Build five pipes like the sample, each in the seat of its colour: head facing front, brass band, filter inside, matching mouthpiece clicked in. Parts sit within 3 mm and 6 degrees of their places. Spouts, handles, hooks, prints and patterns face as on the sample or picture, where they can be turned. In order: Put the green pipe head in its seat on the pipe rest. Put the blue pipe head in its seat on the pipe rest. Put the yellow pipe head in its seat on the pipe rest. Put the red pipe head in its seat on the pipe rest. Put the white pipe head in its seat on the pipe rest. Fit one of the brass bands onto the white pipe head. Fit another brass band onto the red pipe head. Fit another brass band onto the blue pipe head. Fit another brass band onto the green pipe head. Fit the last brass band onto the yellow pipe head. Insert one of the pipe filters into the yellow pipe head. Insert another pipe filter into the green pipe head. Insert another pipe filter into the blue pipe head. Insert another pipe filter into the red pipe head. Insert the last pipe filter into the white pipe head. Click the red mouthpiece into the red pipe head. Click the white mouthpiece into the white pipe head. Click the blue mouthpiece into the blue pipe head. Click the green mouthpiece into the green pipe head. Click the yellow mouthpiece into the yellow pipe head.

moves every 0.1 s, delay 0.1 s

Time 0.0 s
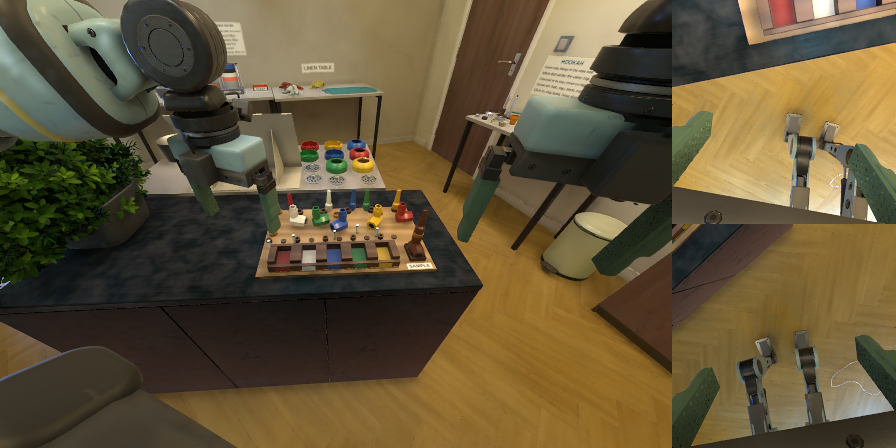C540 R548540285500600500593500464110e606504238 L462556317500600499593500464110e390518299 E521540

hold
B503502503
B510507512
B519514524
B528521535
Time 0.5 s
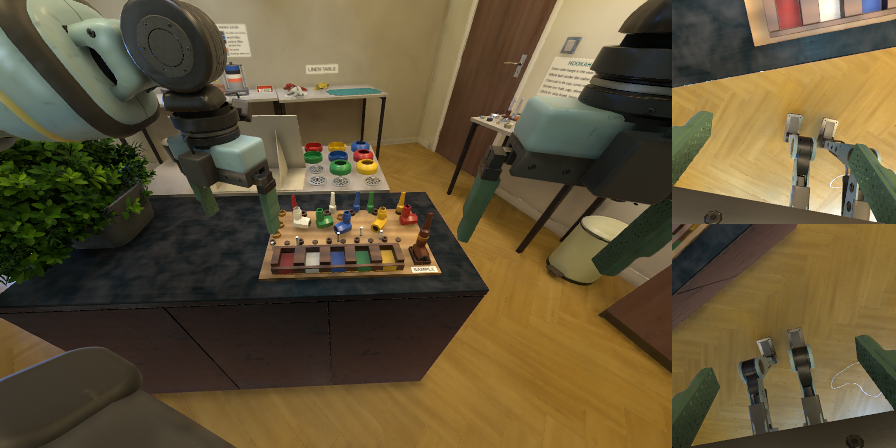C540 R548540285500600501593500464110e606504239 L462556317500600500593500464110e389519300 E521540

B535527544
B541531552
B544534557
B546536559
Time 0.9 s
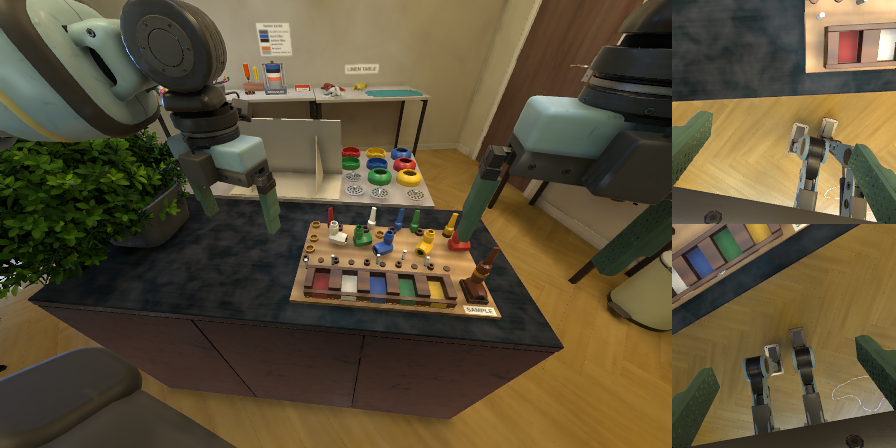C540 R548540285500600500593500464110e606504238 L462556317500600499593500464110e389518299 E521540

B546537559
B544535556
B540531552
B534526545
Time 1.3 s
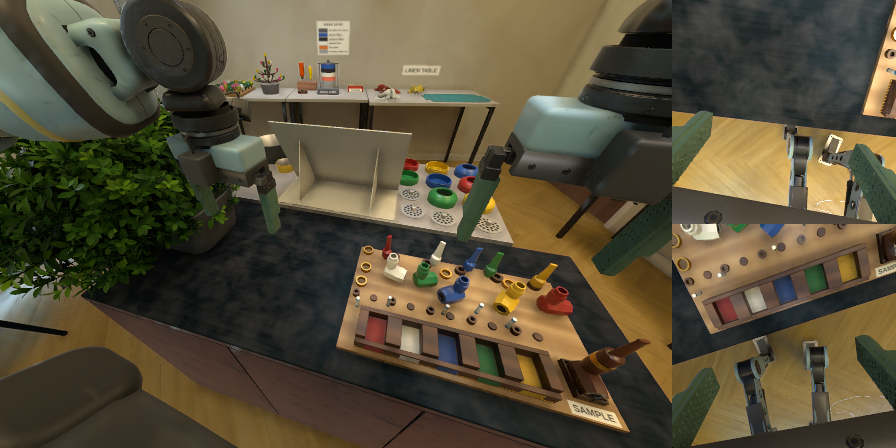C540 R548540285500600500593500464110e606504237 L462556317500600499593500464110e390518298 E521540

B527520535
B519514524
B509507512
hold
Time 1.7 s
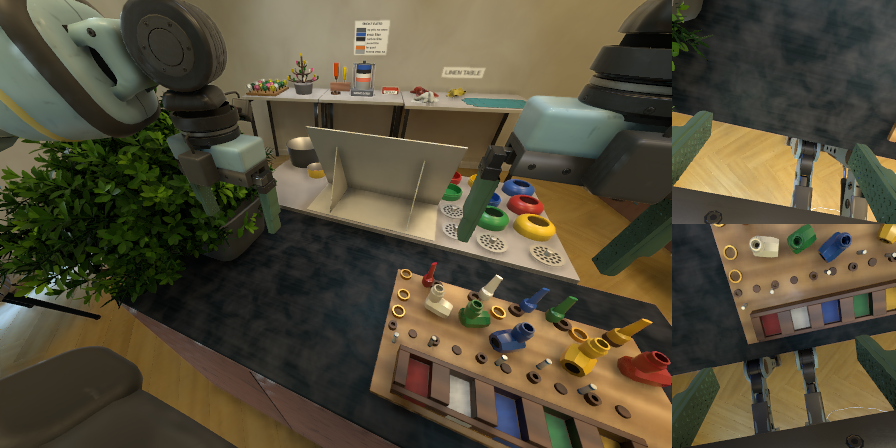C541 R548540285500600500593500464110e606503237 L462556316500600499593500464110e390518298 E521540

hold
hold
hold
hold
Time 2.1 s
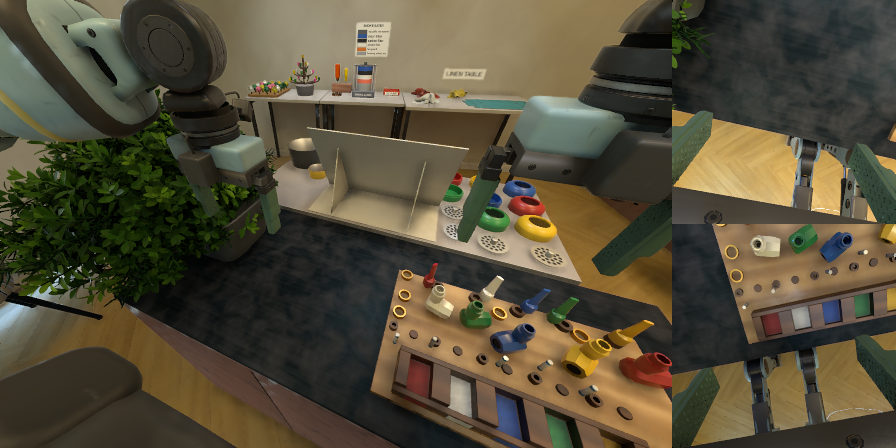C540 R548540285500600500593500464110e606504238 L462556317500600499593500464110e390518299 E521540

hold
hold
E497500
E480503
E450508
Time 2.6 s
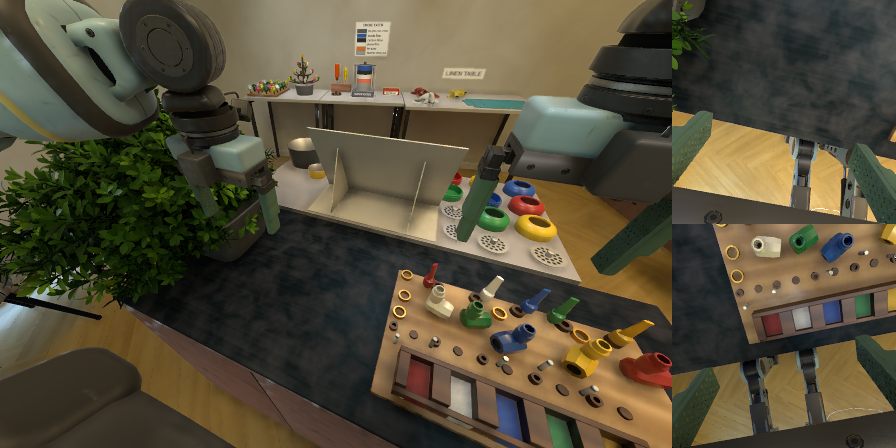C540 R547539286500600500594500466110e606504240 L460556316500600499594500466110e388518297 E520540

E416514
E388518
E371520
E371520
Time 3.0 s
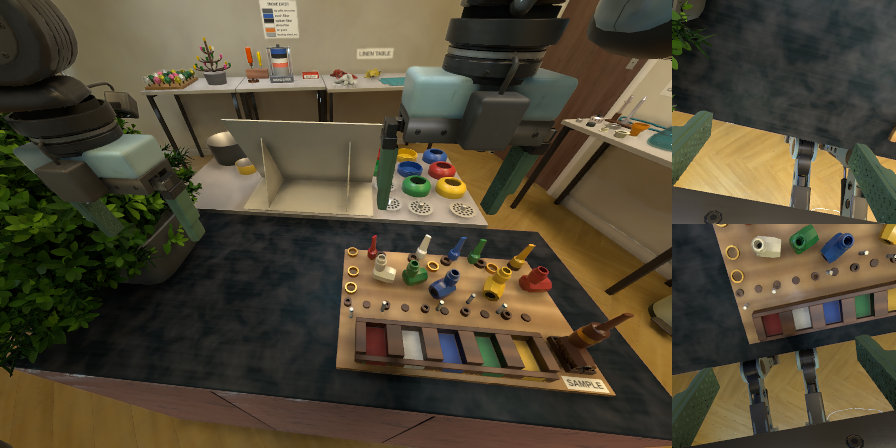C544 R518538301500600500600500507110e591502283 L426554292500600499600500507110e369517245 E496544

E387518
E418513
hold
hold
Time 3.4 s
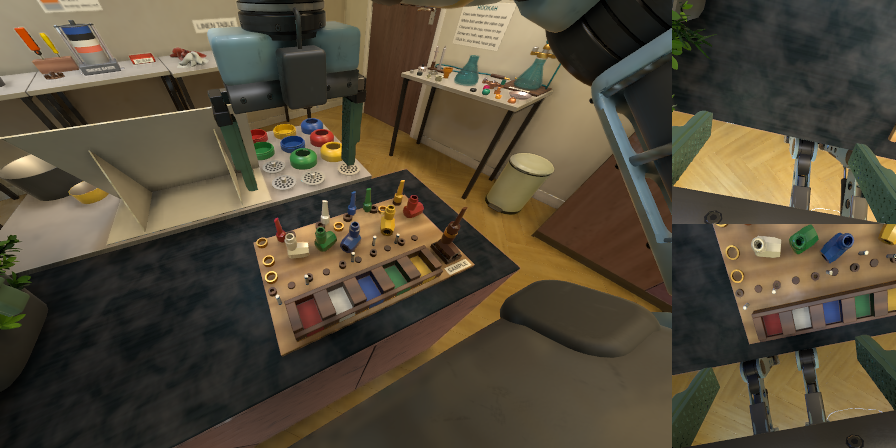C548 R486536303500600500589500546110e560500316 L406553258500600499588500547110e372515192 E472548

hold
hold
hold
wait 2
R500513507500500500460
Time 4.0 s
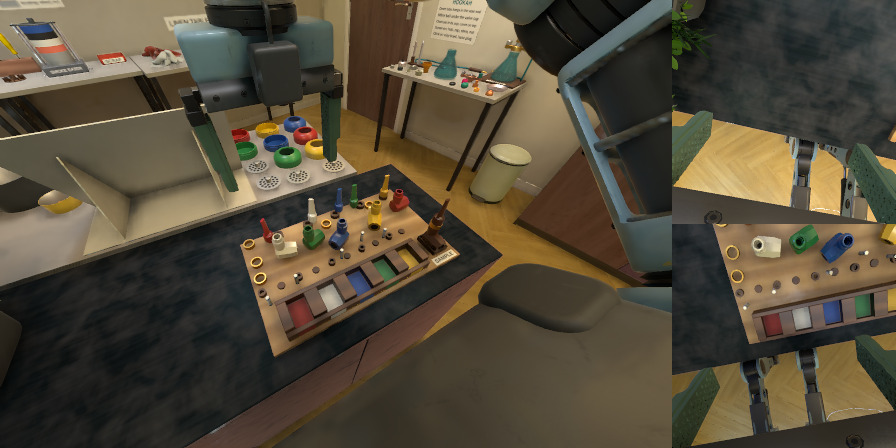C548 R485536303500600500587500548110e558500317 L405553256500600499587500549110e373515189 E471548

R500527514500500500460
R500538520500500500460
R499543522500500500460e505521509
R499546524500500500460
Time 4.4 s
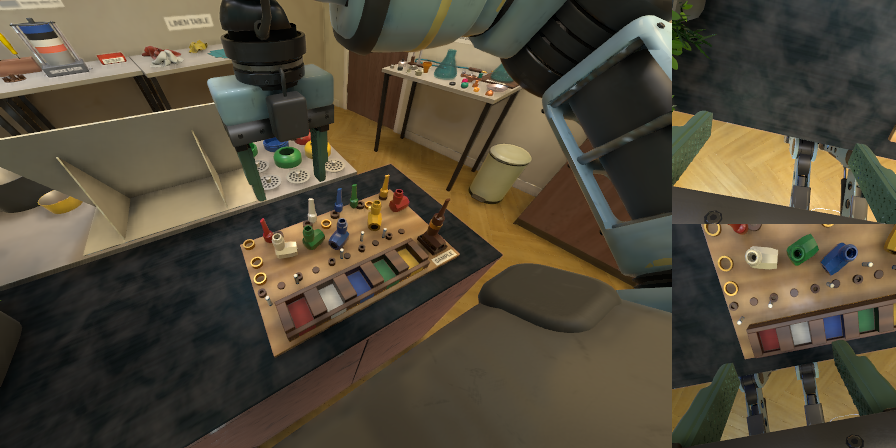C548 R484551310500600500588500548061e560509321 L405553256500600499587500549110e373515189 E471548

R499546524
R500547524
R500546524
R499546525e501522505
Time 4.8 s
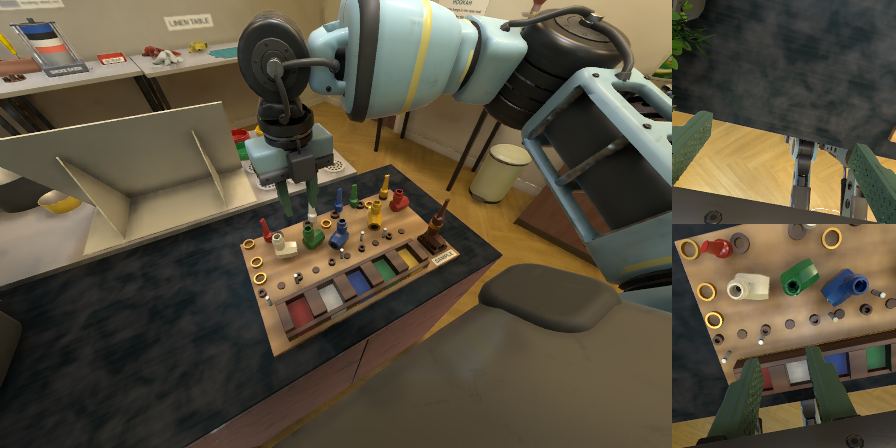C548 R484571321500600500588500548035e561520324 L405553256500600499587500549110e373515189 E471548

R499545524e500519504
R500537520
R500526514
R500514507
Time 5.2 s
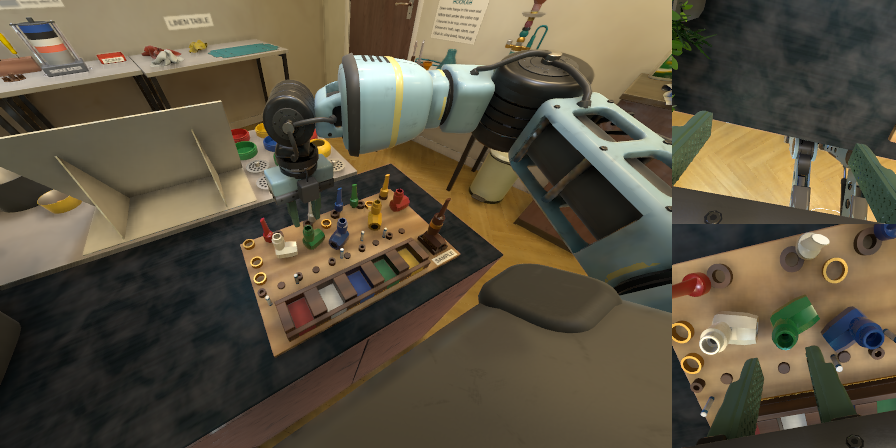C548 R484587330500600500588500548035e561527325 L405552256500600499587500549110e373515189 E471548

hold
hold
R500500500
R500501500
R499507499
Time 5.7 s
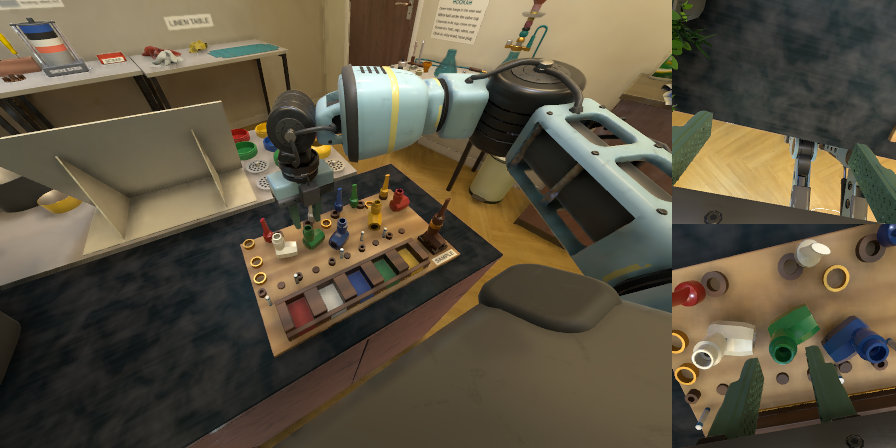C548 R484589330500600500588500548035e561528326 L405552256500600499587500549110e373515189 E471548

R499513498
R500518499
R500519500
R500516500
